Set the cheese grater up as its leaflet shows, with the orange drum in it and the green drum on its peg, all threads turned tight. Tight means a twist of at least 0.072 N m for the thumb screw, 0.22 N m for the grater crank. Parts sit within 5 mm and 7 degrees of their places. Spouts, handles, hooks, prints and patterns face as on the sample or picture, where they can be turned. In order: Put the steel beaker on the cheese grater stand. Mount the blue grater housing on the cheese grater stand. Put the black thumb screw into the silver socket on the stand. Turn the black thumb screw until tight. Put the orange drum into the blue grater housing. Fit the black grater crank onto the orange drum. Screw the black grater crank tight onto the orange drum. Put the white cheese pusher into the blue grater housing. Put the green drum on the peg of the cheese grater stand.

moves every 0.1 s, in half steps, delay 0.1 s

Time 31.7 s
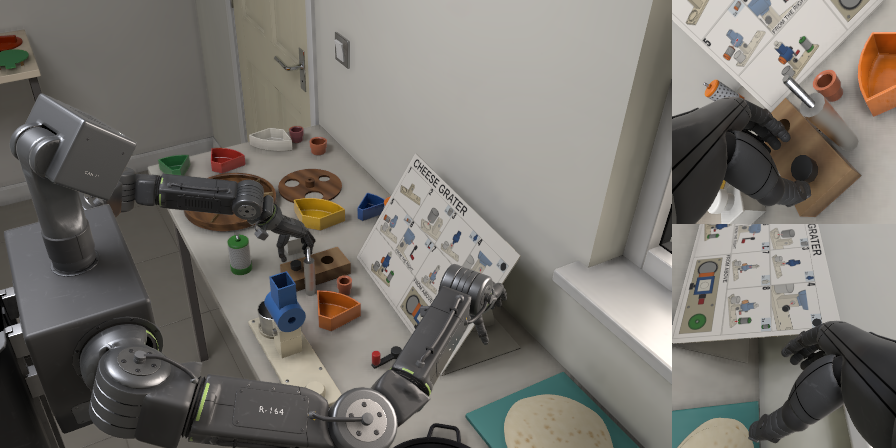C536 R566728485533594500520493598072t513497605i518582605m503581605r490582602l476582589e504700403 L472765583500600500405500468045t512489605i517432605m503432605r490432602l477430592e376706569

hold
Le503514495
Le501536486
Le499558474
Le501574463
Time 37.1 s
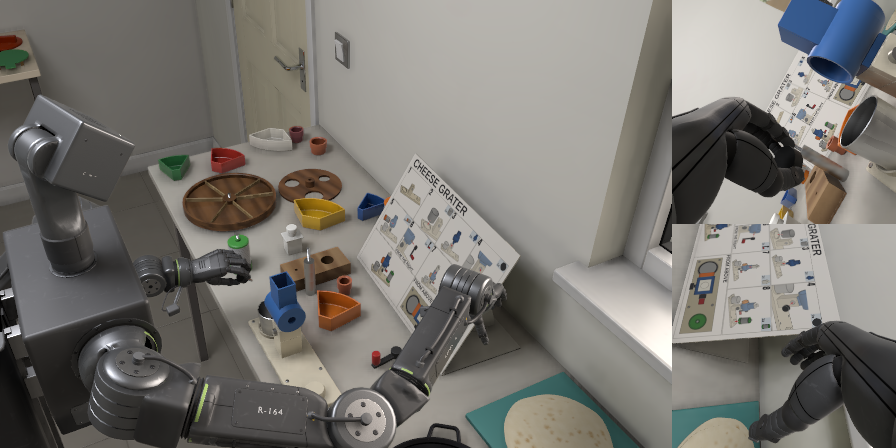C536 R566728485533594500520493598072t513497605i518582605m503581605r490582602l476582589e504700404 L443755549563565543426568506020t513475604i518444605m503442605r490449602l477448592e328731509

L505522406532514462500
L512530406532514462500e522522488
L518536409532514462500
L520542411532514462500
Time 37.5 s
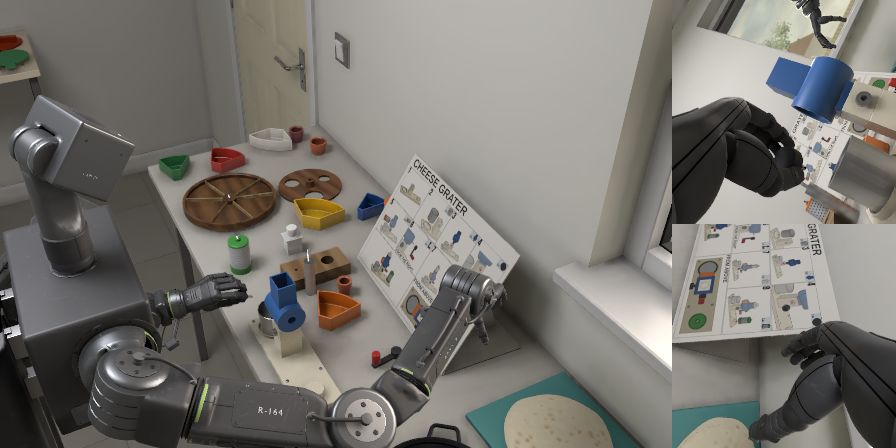C536 R566728485533594500520493598072t513497605i518582605m503581605r490582602l476582589e504700404 L444757534577542548443579524020t513475604i518444605m503442605r490449602l477448592e329732503

L522544411532514462500
L523542415530514462500
L525538422528512466500
L528530444522510474500
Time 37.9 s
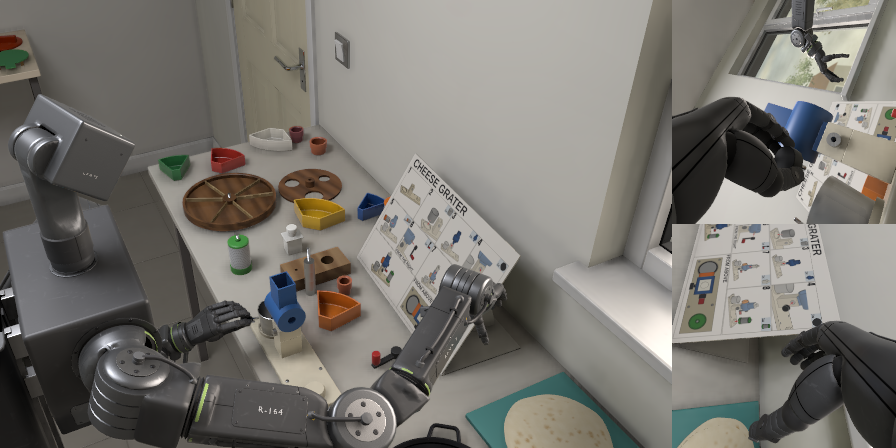C536 R566728485533594500520493598072t513497605i518582605m503581605r490582602l476582589e504700404 L448763521587516547462583541020t513475604i518444605m503442605r490449602l477448592e336739501

L530522466515508483500
L526512485508506490500
Lt501483495i499511497
Lt501487496i499509498m501508497
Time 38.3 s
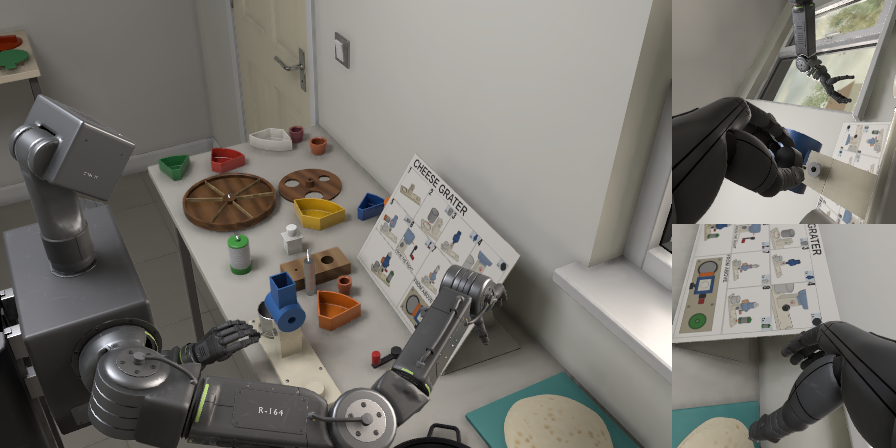C536 R566728485533594500520493598072t513497605i518582605m503581605r490582602l476582589e504700404 L452766514590501544474582551020t513475604i518444605m503442605r490449602l477448592e344744501

hold
Lt501486496
hold
hold
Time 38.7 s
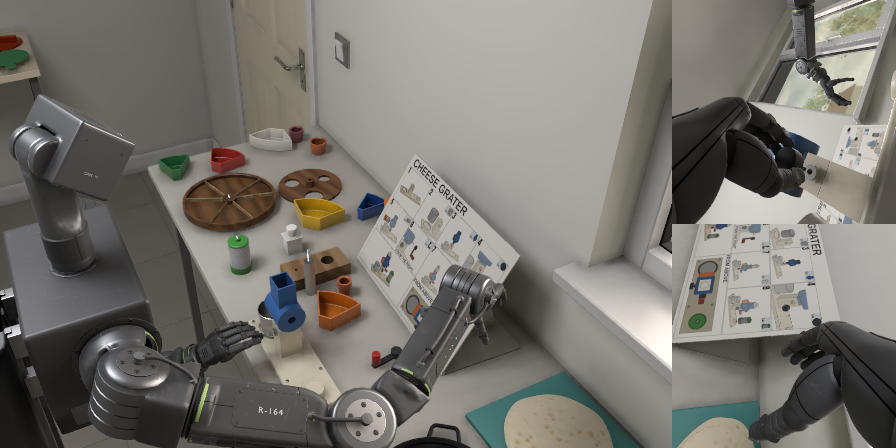C536 R566728485533594500520493598072t513497605i518582605m503581605r490582602l476582589e504700404 L453767514590500544475582551021t513476605i518444605m503443605r490449602l477448592e345745501

L503502504502502498500
L507506507501504494500
L512506508
L512504508
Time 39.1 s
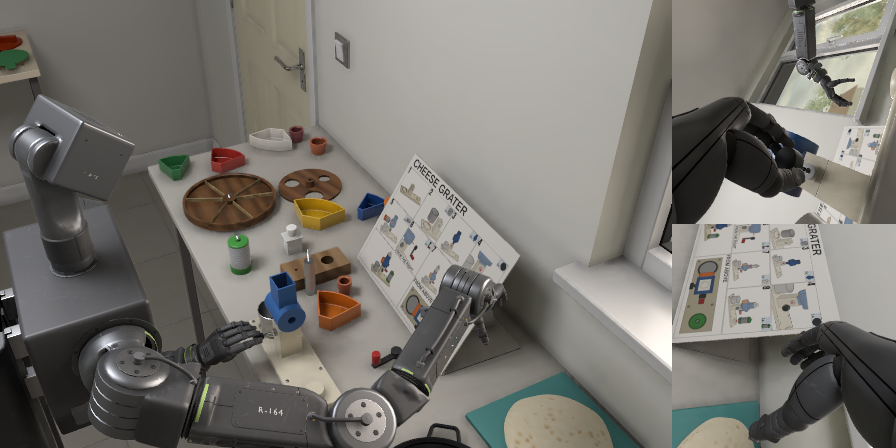C536 R566728485533594500520493598072t513497605i518582605m503581605r490582602l476582589e504700404 L454767514590498543477582552021t513477605i518444605m503443605r490449602l477448592e346746502

L514502508
L514500508
L516498507
L516498507507500503500
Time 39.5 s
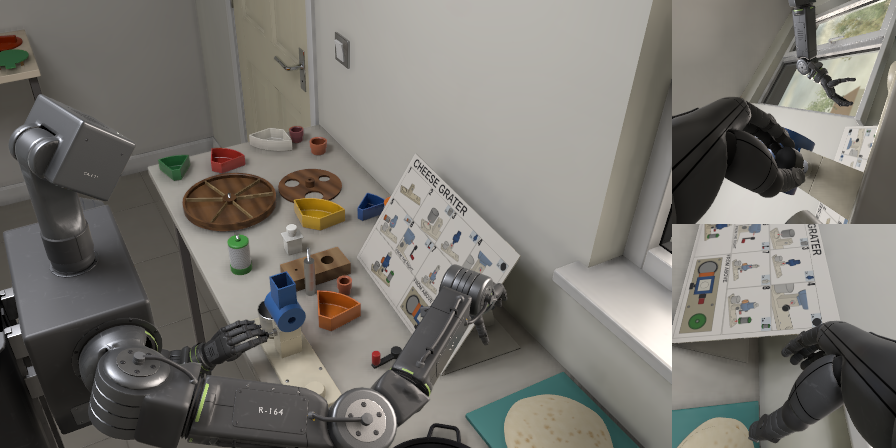C536 R566728485533594500520493598072t513497605i518582605m503581605r490582602l476582589e504700404 L456768516591497542478583552021t513477605i518444605m503443605r490449602l477448592e349747503

L511498506535500516500
L505500505569500532500
L501500504594500546500t501484495
L499498504607500552500t501482494i499510497
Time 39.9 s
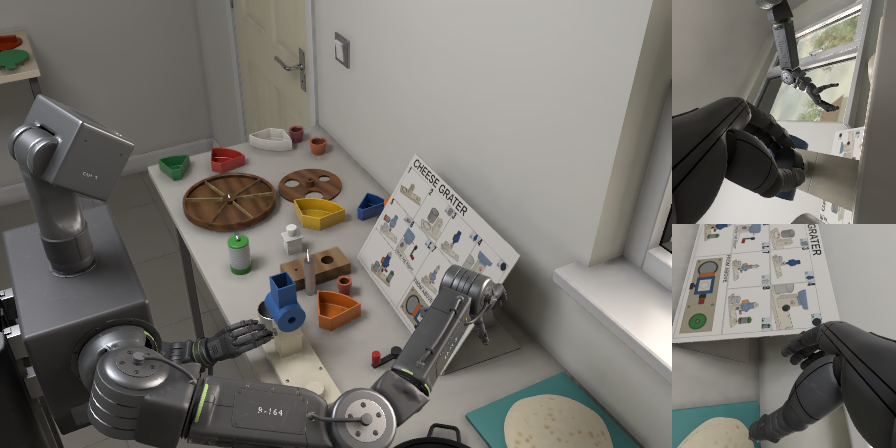C536 R566727485533594500520493598072t513497605i518582605m503581605r490582602l476582589e504700404 L458767516591498541471568568021t513477605i518444605m503443605r490449602l477448592e348746506

L499498504614500555500t502479493i499511496m500508497
L499498504611500551500t501483495i499509497m500506498
L501496504582500538500t500494499i500503500m500502500
L500496502549500522500t500501500i500499500m501499500r500499500l500499500
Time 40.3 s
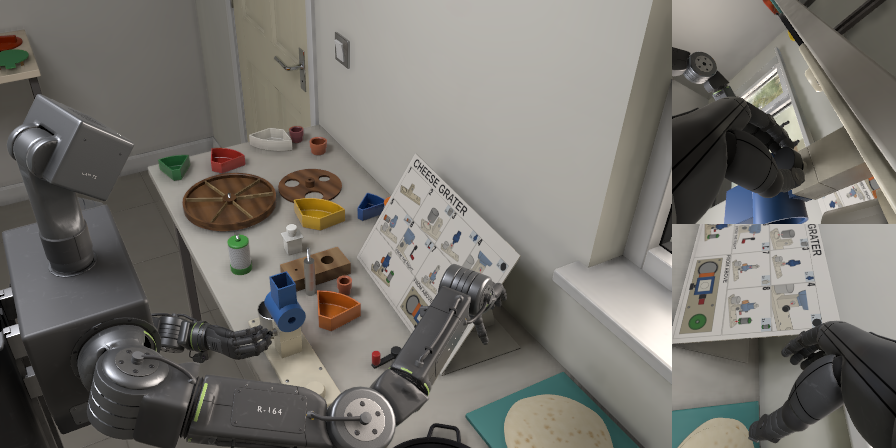C536 R566728485533594500520493598072t513497605i518582605m503581605r490582602l476582589e504700404 L458768517591500541459510591021t513477605i517445605m503443605r490449602l477448592e341740516

L500496500522500510500t500501500i501498500m501498500r500498500l500498500
Lt500502500i500498500m500498500r500497500l500497500
L500498500t500502500i500498500m500497500r500497500l500497500
Lt500507500i500495500m500495500r500493500l500493500
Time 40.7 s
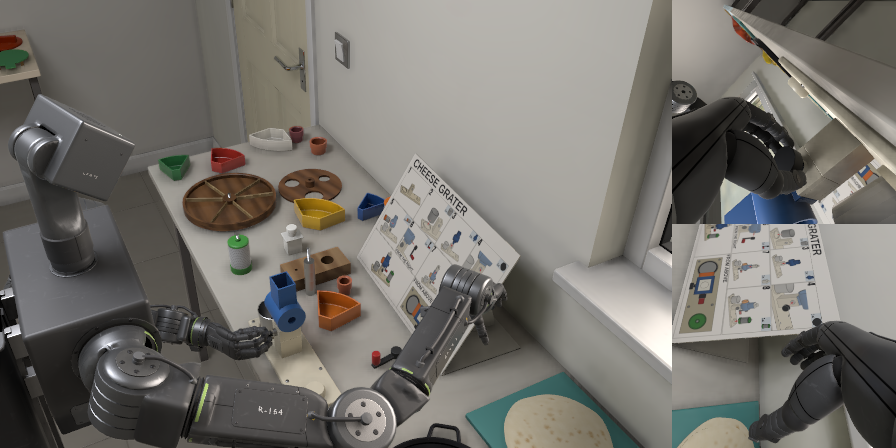C536 R566728485533594500520493598072t513497605i518582605m503581605r490582602l476582589e504700404 L458767517591500541459494591026t513479605i518442605m503441605r490447602l477445592e339737521

Lt500508499i500494500m500495500r500490500l500490500
Lt500506500m500497500r500491500l500490500
Lt500502500
L501496494493498495500
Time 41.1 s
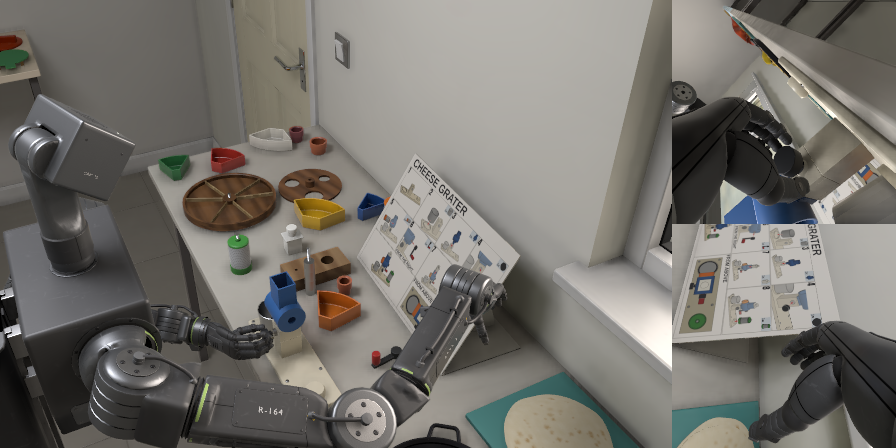C536 R566728485533594500520493598072t513497605i518582605m503581605r490582602l476582589e504700404 L458767517591500541459494591038t513486604i518436605m503436605r490437602l477435592e339737521

L503492483480494489500
L506482477469494483500
L506468477460494481500
L508464476458498479500
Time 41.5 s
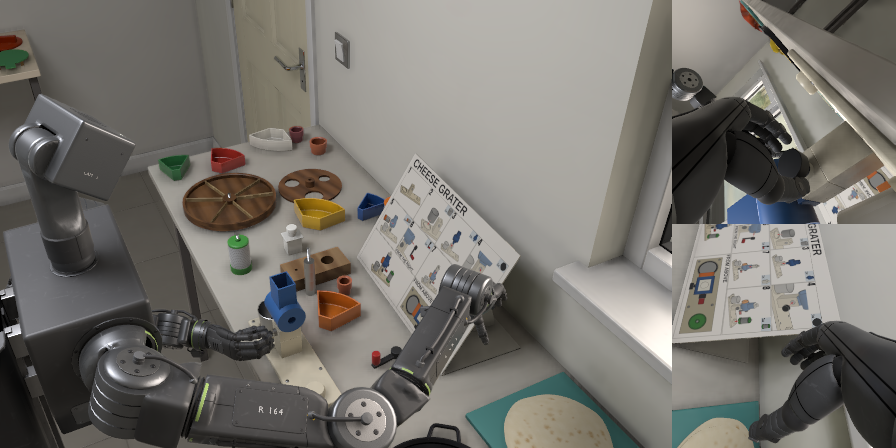C536 R566728485533594500520493598072t513497605i518582605m503581605r490582602l476582589e504700404 L459766515590500543457505590039t513487605i518436605m503436605r490436602l477434592e339738517

L511464472457498477500
L512476467457500477500t500495499
L514490465457500477500t501493499
L513506469458500479500t503492499
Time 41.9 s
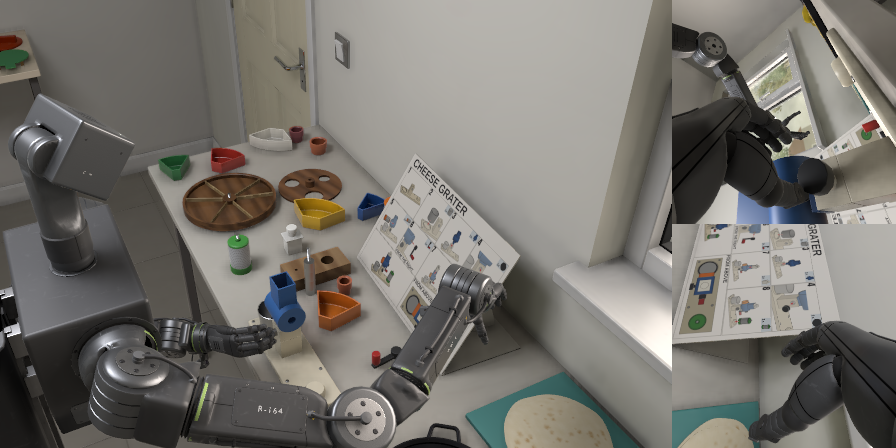C536 R566728485533594500520493598072t513497605i518582605m503581605r490582602l476582589e504700404 L460761511590499544458531585041t509490604i518436605m503436605r490436602l477434592e341741510

L508520478456500480500t506494500
L503528491456500480500t508498501
L497530507456500480500t507502501
L490526522455500478500t505504501
